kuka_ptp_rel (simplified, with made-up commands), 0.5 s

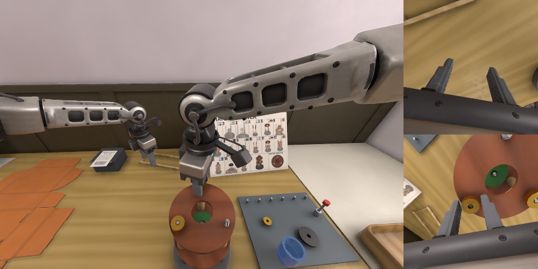R joints 119 1 -106 99 -63 72 6, 340 67 258, 1 0 -100, -99 12 -1, 34. L joints 105 54 -119 90 -81 73 2, 480 320 161, 0 0 -100, -50 -87 0, 58. Torso joints 455. Base. Camera 127 19 548, 82 18 -54, 21 -98 0

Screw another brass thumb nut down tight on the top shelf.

R: PTP_REL {A1 -6.39, A2 1.51, A3 6.13, A4 0.12, A5 -6.32, A6 6.12, A7 -55.22}
L: PTP_REL {A1 -0.05, A2 0.01, A3 -0.01, A4 0.00, A5 -0.03, A6 -0.06, A7 0.00}
